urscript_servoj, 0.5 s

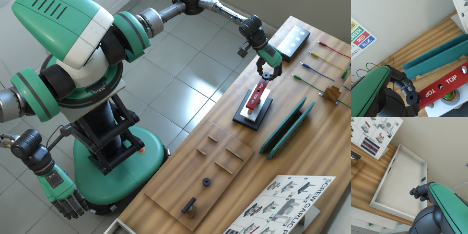R joints 8 116 29 115 104 -72 37, 457 -299 1168, 0 0 -100, 100 0 0, 96, tips 15 -12 123, 21 106 124, 4 106 125, -13 107 122, -28 104 102. L joints 70 91 -43 98 76 -74 28, 494 523 1060, 1 0 -100, -94 -35 -1, 21, tips 16 -27 124, 23 -64 125, 6 -62 125, -10 -43 56, -22 -42 51. Torso joints 222. Base. Camera 935 -289 2223, -39 32 -86, 65 76 -2
servoj([0.1443, 2.0203, 0.5036, 2.0013, 1.8221, -1.2523, 0.6389]) # right
rq_move(0) # right
set_thumb([0.015, -0.012, 0.123]) # right
set_index([0.021, 0.106, 0.124]) # right
set_middle([0.004, 0.106, 0.125]) # right
set_ring([-0.013, 0.107, 0.122]) # right
set_little([-0.028, 0.104, 0.102]) # right
servoj([1.2277, 1.5933, -0.7567, 1.7165, 1.3275, -1.2964, 0.4863]) # left
rq_move(198) # left
set_thumb([0.016, -0.027, 0.124]) # left
set_index([0.023, -0.064, 0.125]) # left
set_middle([0.006, -0.062, 0.125]) # left
set_ring([-0.010, -0.043, 0.056]) # left
set_little([-0.022, -0.042, 0.051]) # left
set_torso([0.222])
set_base([0.000, 0.000, 0.0000])

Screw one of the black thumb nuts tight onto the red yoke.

servoj([1.2284, 1.5910, -0.7537, 1.7127, 1.3267, -1.2988, 0.4834]) # left
rq_move(238) # left
set_thumb([0.015, -0.040, 0.121]) # left
set_index([0.022, -0.058, 0.124]) # left
set_middle([0.006, -0.056, 0.123]) # left
set_little([-0.021, -0.042, 0.051]) # left
set_base([0.000, 0.000, 0.0001])
